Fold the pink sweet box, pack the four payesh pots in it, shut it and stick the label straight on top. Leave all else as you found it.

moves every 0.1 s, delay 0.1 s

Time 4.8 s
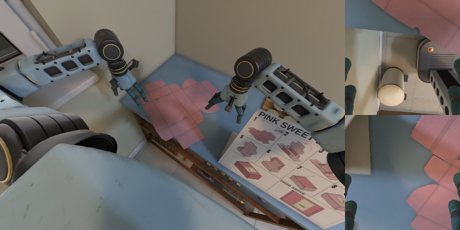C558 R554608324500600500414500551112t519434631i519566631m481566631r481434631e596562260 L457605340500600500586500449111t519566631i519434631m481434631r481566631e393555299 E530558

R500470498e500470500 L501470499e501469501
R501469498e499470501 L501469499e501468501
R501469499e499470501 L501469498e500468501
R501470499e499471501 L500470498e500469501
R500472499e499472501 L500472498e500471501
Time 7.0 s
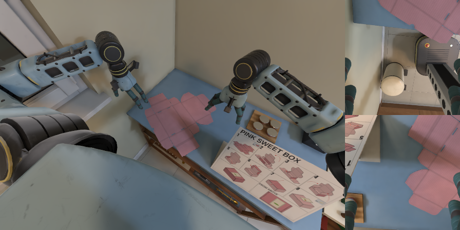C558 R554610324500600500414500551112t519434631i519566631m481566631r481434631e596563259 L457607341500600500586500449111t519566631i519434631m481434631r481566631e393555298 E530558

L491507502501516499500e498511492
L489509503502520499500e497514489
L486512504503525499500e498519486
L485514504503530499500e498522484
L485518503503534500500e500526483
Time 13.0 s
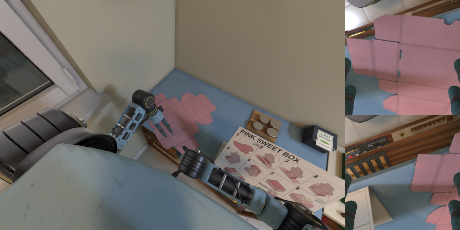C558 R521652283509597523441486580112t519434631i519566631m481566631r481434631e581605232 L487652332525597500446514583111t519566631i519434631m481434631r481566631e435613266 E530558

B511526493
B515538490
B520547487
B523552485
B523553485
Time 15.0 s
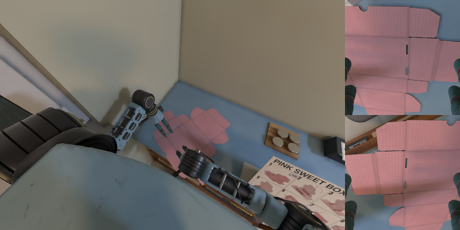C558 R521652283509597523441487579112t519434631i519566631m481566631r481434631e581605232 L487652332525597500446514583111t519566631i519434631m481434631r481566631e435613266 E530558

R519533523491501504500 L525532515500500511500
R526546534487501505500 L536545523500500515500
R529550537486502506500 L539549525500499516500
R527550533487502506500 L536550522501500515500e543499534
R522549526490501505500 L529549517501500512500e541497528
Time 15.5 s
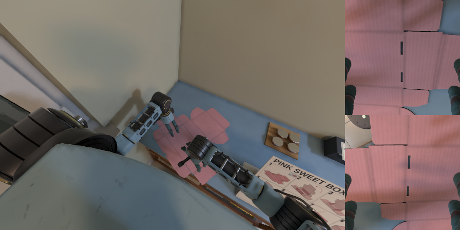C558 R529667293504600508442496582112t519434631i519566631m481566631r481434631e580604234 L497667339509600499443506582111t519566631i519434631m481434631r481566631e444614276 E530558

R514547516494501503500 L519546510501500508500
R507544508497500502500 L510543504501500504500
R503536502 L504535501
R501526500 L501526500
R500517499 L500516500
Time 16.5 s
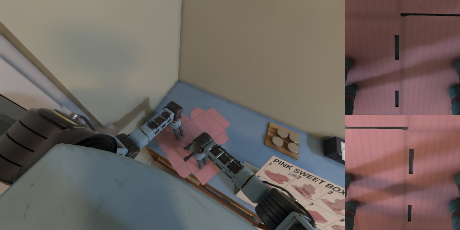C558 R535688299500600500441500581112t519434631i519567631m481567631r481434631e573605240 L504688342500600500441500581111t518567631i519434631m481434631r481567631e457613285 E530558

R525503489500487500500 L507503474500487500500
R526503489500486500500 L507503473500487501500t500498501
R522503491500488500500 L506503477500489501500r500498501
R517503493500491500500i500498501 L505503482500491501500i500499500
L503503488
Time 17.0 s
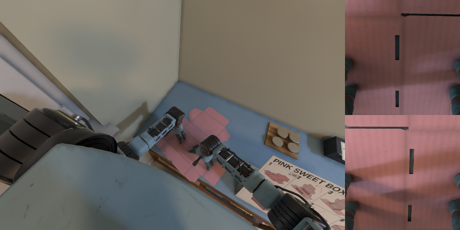C558 R543688296500600500429500571112t519434631i519567631m481567631r481434631e580604237 L506688334500600500429500571111t518567631i519434631m481434631r481567631e457615278 E530558

R506503497t499500500m500499501 Lr500498501
hold
Rm500498501 Lt501498501
Lt501497501r500497501
Ri500497501
R502499498t500512500i500487500m500487500r500512500 L500499497t500487500i500511499m500512500r500487500
R502493498 L500492497
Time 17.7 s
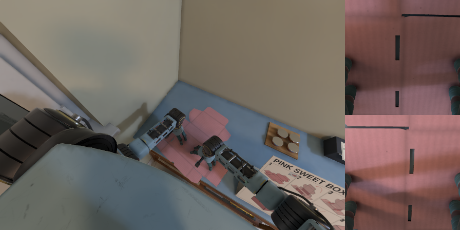C558 R545688296500600500427500569112t519434631i519567631m481567631r481434631e582603236 L506688332500600500427500568111t519566631i519435631m481434631r481566631e457615276 E530558

R503486499501499500500t500512500i500488500r500512500 L501486498t500488500i500511500m500512500r500488500
R503480500t500511500i500488500m500489500r500511500 L501481501500500499500t500489500i500512500m500511500r500489500
R506481501503500500500t500511498i500488500m500489500r500511500 L502481506500500497500t500489498i500512500m500511500r500489500
R511486503504500500500t500512494i500488496m500489497r500512496 L503486512500500495500t500489494i500512497m500511496r500489496
R516492505506500500500t500513487i500488489m500489491r500511490 L505491517500501494500t500487486i500511489m500511490r500489490
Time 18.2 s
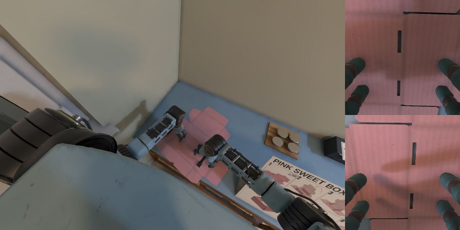C558 R545683295500600501427499568081t519452631i519550631m481550631r481450631e584602234 L506683332501600500427501568081t519548631i519450631m481450631r481550631e456615275 E530558

R519496507506500500500t500516483i500483482m500486485r500515484e514493495 L506496519500501494500t500484483i500515484m500515484r500485484
R520498507507500500500t500513486i500486484m500485483r500515484 L507498521501501493500t500487486i500515484m500515484r500485484
R520500507507500500500t500510490i500489488m500487487r500512487 L507499521501501493500t500490490i500512487m500512487r500488487
R520500507507500500500t500507494i500492492m500491490r500509491 L506499521501501493500t500493495i500509491m500509491r500491491e507497513
R520500507507500500500t500502497i500494495m500492494r500507494 L506500520501501493500t500498498i500507495m500507495r500493495
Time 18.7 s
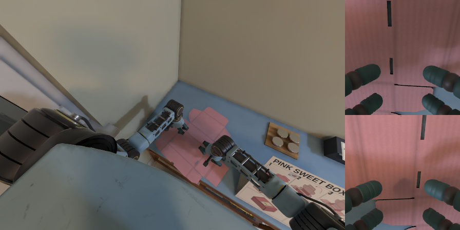C558 R553681298500600510427493568040t519473612i519529614m481530615r481471615e590600231 L509681340510600500428507569040t519527612i519471615m481470615r481530615e457614280 E530558

R520500507508500500500t500503499i500498498m500498498r500502498 L506500520500501493500t500497499i500502498m500502498r500498498
R520500507508500500500i500497499m500497499r500503499 L506500520500501493500i500503498m500503498r500497498
R520500507507500500500t500504498i500497498m500497498r500503498 L507500521501501493500t500496498i500503498m500503498r500497498
R520501507507500500500t500507496i500490495m500491495r500509495 L507500521501501493500t500493496i500510495m500510495r500490495
R520503507507500500500t500499500i500499500m500499499r500501500 L507501520501501493500t500501500i500501500m500501500r500499500
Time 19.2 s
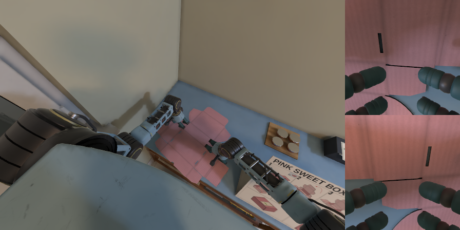C558 R562681302500598521427485567027t519479608i519522609m481523609r481477609e594599227 L512681349520598500430514570027t519521609i519478609m481477609r481523609e459612286 E530558

R518504507506500500500 L507502520501501493500
R515506506505500500500t500496502i500504502 L506505517t500504502i500496502r500504502
R510507505 L504507512500500496500
R507508503502500500500 L504507508
R505507503502500500500r500499500 L503507506
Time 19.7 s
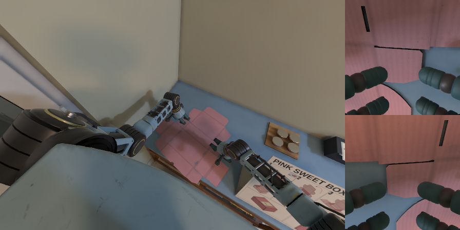C558 R568683305500596527427481566028t519477609i519522609m481522608r481478609e596598226 L515683356527596500432519571028t519523609i519478609m481478609r481522609e462610292 E530558

R505508502 L503508504
R504508502 L503508504501500499500
R504509502 L503508503
R503509503 L503509503
R502509502 L502509502
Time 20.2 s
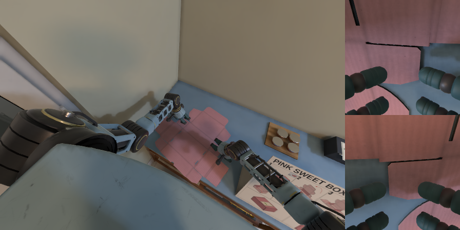C558 R570687307499596529427480565029t519477609i519522609m481522609r481477609e594599226 L517686359529596500433520571028t519523609i519478609m481478609r481522609e464608296 E530558

R502509502 L502509502
R502509502 L502509502
R503509502 L503509502
R502507502 L502508501
hold
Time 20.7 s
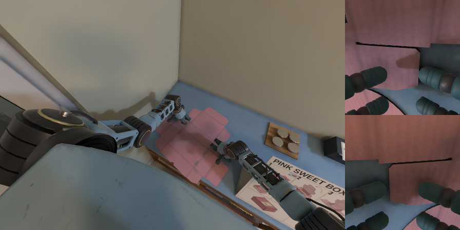C558 R571691308499596529427480565029t519477609i519522609m481522609r481477609e592600228 L518691360529596501433520571028t519523609i519478609m481478609r481522609e467605299 E530558

hold
hold
hold
R498500502 L502499497
R496498504t500499502 L504498496t500501502
R495498505 L505498494t500501502
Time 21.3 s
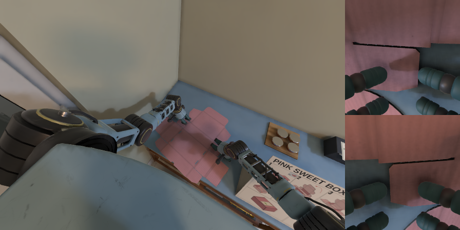C558 R572691308500596529427480565028t519478608i519522609m481522609r481477609e592600229 L518691361529596501433520571027t519522608i519478609m481478609r481522609e469604301 E530558

R494499504 L505498494
R496499503t500499501 Lt500501501
R497498502 L503498496
R497494501502500501500 L502495496499500499500
R498490501502499502500 L501490497498501498500t500498499
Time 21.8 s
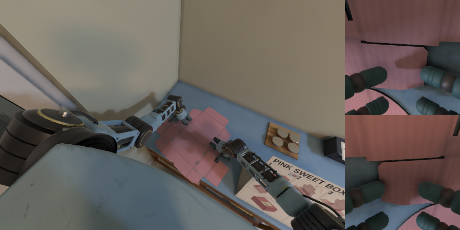C558 R570691310500596529427480565030t519476610i519522609m481522609r481477609e591600231 L520690359529596501433520571030t519525610i519478609m481478609r481522609e469605299 E530558

R497484501504499503500t500503499 L502484496496501496500
R496480502505499505500 L502480495495501495500t500496498
R493477504506499506500t500504498 L504478493495501495500t500495498
R491477506506499506500t500505497 L507477491495501495500
R489478509506498506500t500506497 L509478489494502494500t500494497
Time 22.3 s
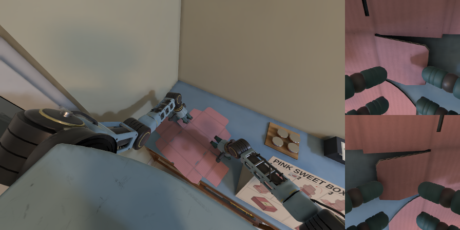C558 R569685310495594533427474563032t519474611i519522609m481522609r481477609e594599227 L521684358533594496435526571031t519526610i519478609m481478609r481522609e466606298 E530558

R487479511507498507500t500506497 L512480487492502492500t500494497
R484481514508498509500t500506498 L514482484491502491500t500494498
R482483516509498509500t500505499 L516485482491502491500
R479487517509498509500 L517489480492502491500
R480491517508498507500t500502501 L518492479493502492500t500499501
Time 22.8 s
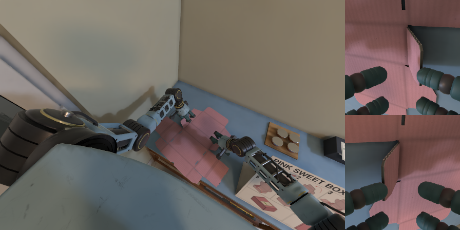C558 R565676315485590541428461558026t519480607i519522609m481522609r481477609e597597226 L526676354541590486440538570026t519520607i519478609m481478609r481522609e466607297 E530558

R484495512505499505500t500500501 L520497478495501494500t500501501
Rt500498502 L521501477t500502502e512502489
R497498501t500497502 L522507476t500503502
R500499499t500496502 L523514475t500504503
R501500498t500496502 L521520477t500505503
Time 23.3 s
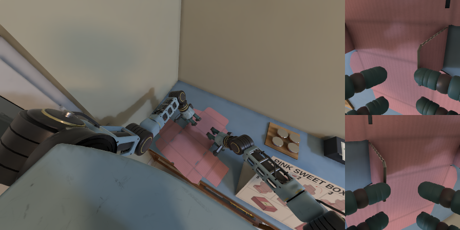C558 R560674320478586546430453554025t519481608i519522609m481522609r481477609e595598227 L534674345547586480444547568024t519518607i519478609m481478609r481522609e470608293 E530558

R501501498501500500500t500496502 L518525480t500506503
R501501498t500496502 L514527485
Rt500496502 L510527490t500503501
Rt500495502 L505522493
R499501500t500495503 Lt500501500
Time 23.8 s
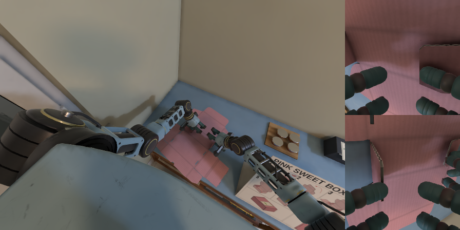C558 R560673319478586547430453554027t518479608i519522609m481522609r481477609e596598226 L541684338547586480444547568029t519524610i519478609m481478609r481522609e474607292 E530558

R497501502 L499497499
R493502506 L497485501
R488504511 L491475507
R482507516 L485469513t500500501
R478513520 L480471518t500499500
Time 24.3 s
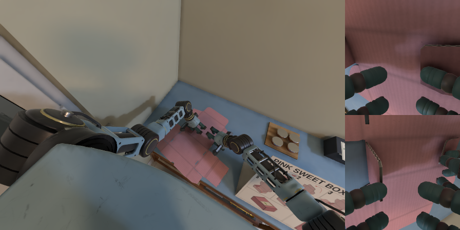C558 R558673321478586547430453554028t518478608i519522609m481522609r481477609e594598228 L541683338547586480444547568030t519524610i519478609m481478609r481522609e474607292 E530558

R477519521t500494504 L477476521
R479524519 L478483520t500499499
R482525517t500495503 L480489518t500499499
R486526511t500498501 L486493512
R491526507t501500500 L491496507
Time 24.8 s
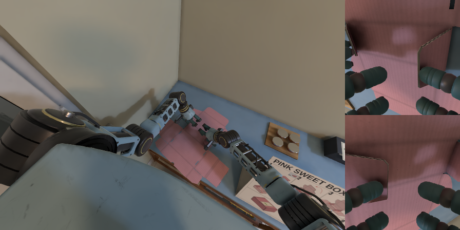C558 R550681329478586547430453554032t518474612i519522609m481522609r481477609e584601237 L533674346547586480444547568029t519523609i519478609m481478609r481522609e469608293 E530558

R495520503t501502499
R498510501
R501496498t500500501
R503483495t499498502
R509473489e529496484 L500500499
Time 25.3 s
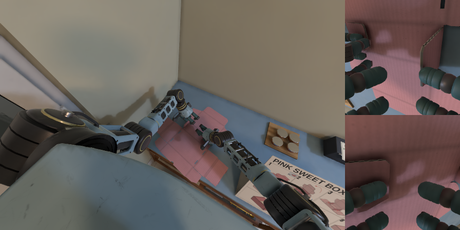C558 R548687331478586547430453554028t520478609i519522609m481522609r481477609e578601242 L531674348547586480444547568028t519523609i519478609m481478609r481522609e468608295 E530558

R515467483 L501499497
R521470478
R523476476
R520484479t500501499 L501499498
R515489484 L501498498
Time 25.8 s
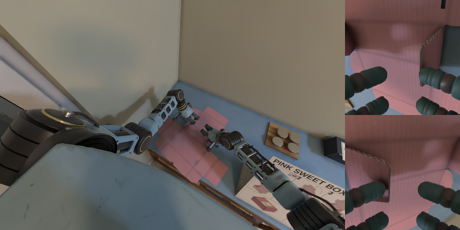C558 R554676325478585547430453554030t519476610i519522609m481522609r481477609e590599233 L531674347547586480444547568028t519523609i519478609m481478609r481522609e468608294 E530558

R510488490498500499500 L500492499501500501500
R504485490497501497500 L496486498503499503500
R494487475496501496500 L478488490504499504500e486511479
R483494456495502494500 L458494480505499505500
R476501441494502494500 L442501473506498506500
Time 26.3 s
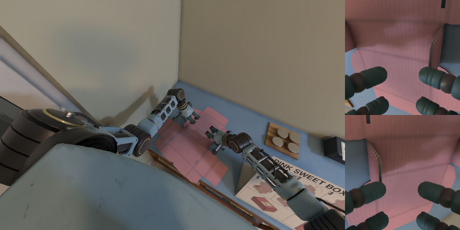C558 R558671319481587545430456555029t519477609i519522609m481522609r481477609e596597227 L530671346545587482442544569028t519523609i519478609m481478609r481522609e466609291 E530558

R473506435493502493500 L435506470507498507500
R472512434493502493500 L434512469507498508500
R472517435492502492500 L435517470507498508500e458505455
R473521436492503492500 L437521470507498508500e461501455
R474523439492503492500 L439524471507498508500e464497457
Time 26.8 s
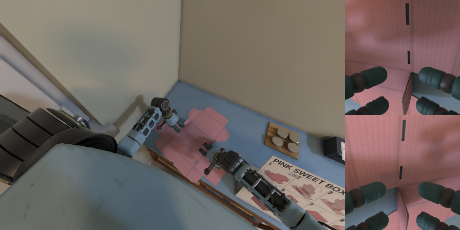C558 R548674294490592537427468561029t519477609i519522609m481522609r481477609e596601215 L505673336537592492437531571028t519523609i519478609m481478609r481522609e449615273 E530558

R477529450494502494500 L451530475506498507500
R482534464496501496500 L465535481504499505500
R489528480 L479528488
L490517494
R499506497
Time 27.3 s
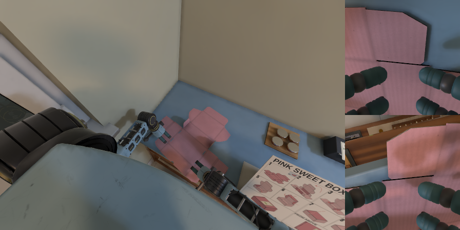C558 R540686276499595530427479565029t519477609i519522609m481522609r481477609e590606209 L487685328530595500433521571028t519523609i519478609m481478609r481522609e439614261 E530558

R500502498
hold
L500499499
hold
hold
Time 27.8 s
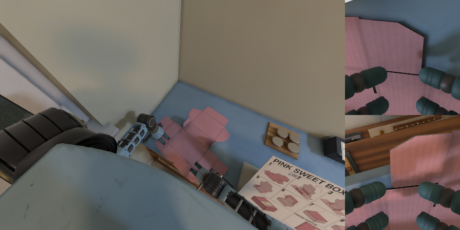C558 R539687275499595530427479565029t519477609i519522609m481522609r481477609e589606208 L486687327529596500433520571028t519523609i519478609m481478609r481522609e438614261 E530558

L500499500
hold
L500499500
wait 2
R497501500500500499500
R495504501 L500501499
R495508501 L498507500
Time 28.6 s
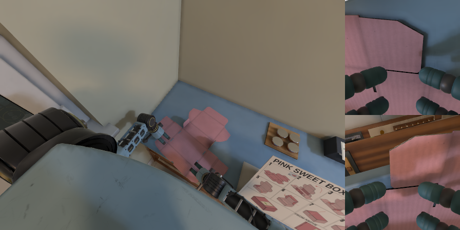C558 R539687275499596530427479565029t519477609i519522609m481522609r481477609e589606208 L486687327529596500433520571028t519523609i519478609m481478609r481522609e438614261 E530558

R497511501 L497513500
R497509502 L499513499
R496506503 L502508497
R495502503 L504503495
R495500504 L505500494
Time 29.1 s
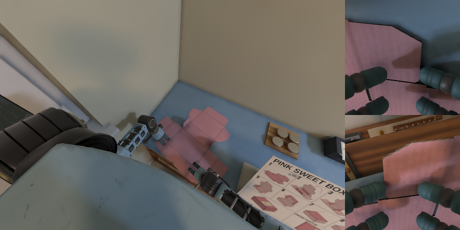C558 R538691276500596529427480565029t519477609i519522609m481522609r481477609e587607209 L486691327529596500433521571028t519523609i519478609m481478609r481522609e439614262 E530558

hold
R497498502 L503499496
R498495501500500501500t500502500 L502495497499500499500t500498500
R498489501501500502500e507496501 L502490497498500498500
R498484501503499504500t500504499 L502484496497501496500t500496499
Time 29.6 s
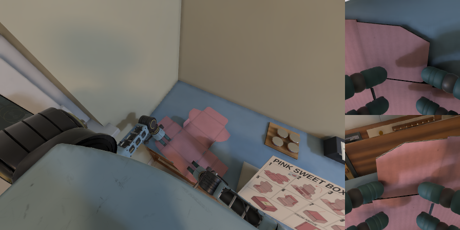C558 R537690277499596529427480565031t519475610i519522609m481522609r481477609e586608211 L487690326529596500433521571031t519525610i519478609m481478609r481522609e439614261 E530558

R496480502505499505500 L503481495496501495500e499499498
R494478504506499505500t500505498 L505479493495501495500t500495498e500500497
R492478507506499505500 L508478491495501495500t500494498
R489478509506498506500t499506497 L510478489494502494500
R487479512507498508500 L512480486492502492500t500493498
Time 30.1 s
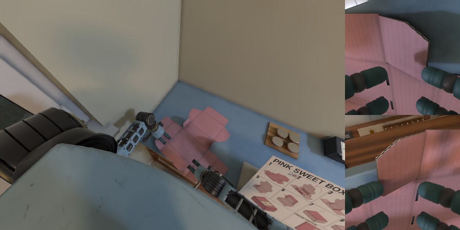C558 R535682278493594535427472562031t519475610i519522609m481522609r481477609e590606209 L488682325534594494436528571031t519525610i519478609m481478609r481522609e438614260 E530558

R484481514508498509500t499506498 L515483484491502491500
R482484515509498509500 L517486482491502490500t500495499
R480488517509498508500t500503500 L518489480491502491500
R480492517508499508500t501501501 L519493479492502492500t500500501
R485495512 L520497478495501494500t500502502
